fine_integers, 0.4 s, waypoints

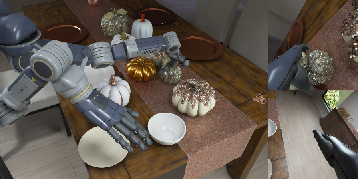R 421 73 302, 0 0 -100, 100 0 0, 28, tips 56 104 74, 26 141 101, 5 153 102, -17 145 98, -40 121 88. L 473 721 74, -35 7 -94, -53 -84 13, 96, tips 15 36 106, 21 -130 107, 4 -131 108, -13 -131 105, -30 -123 85. Camera 601 -298 794, -23 73 -64, 95 31 1
42141,7299,30181,22219,22203,-49,2767,5568,10405,7415,2608,14051,10073,468,15294,10180,-1744,14485,9784,-3951,12068,8812,47320,72131,7354,29257,-8892,-5580,9600,1531,3591,10617,2100,-12966,10688,386,-13062,10801,-1270,-13061,10461,-3048,-12337,8547

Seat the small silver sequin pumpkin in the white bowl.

42132,7276,30187,22224,22201,-20,2793,5654,10366,7451,2679,14243,9767,478,15298,10173,-1736,14500,9767,-3946,12162,8580,46701,70142,6346,29345,-6343,-4857,9600,1488,3571,10628,2097,-12946,10686,390,-13063,10795,-1266,-13062,10456,-3093,-12464,8375
